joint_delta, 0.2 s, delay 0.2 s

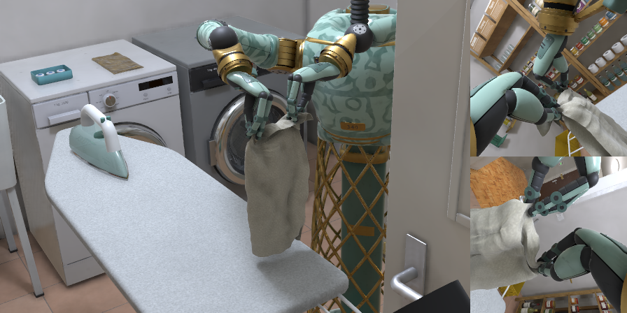R joints 121 32 71 65 -57 -43 -38, 565 -112 1170, 47 1 -89, 48 84 27, 0, tips 12 35 104, 19 43 106, 4 34 103. L joints 135 13 62 87 78 31 -115, 508 -55 1186, 40 -24 -88, -76 46 -47, 0, tips 12 -30 106, 18 -39 104, 3 -39 106. Torso joints 727. Camera 1613 223 1642, -85 -30 -42, -31 95 -6

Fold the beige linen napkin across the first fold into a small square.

R500500500500500500501500t505530482i496474486m501494496 L500500500501499500501500t505463481i496521487m501512493
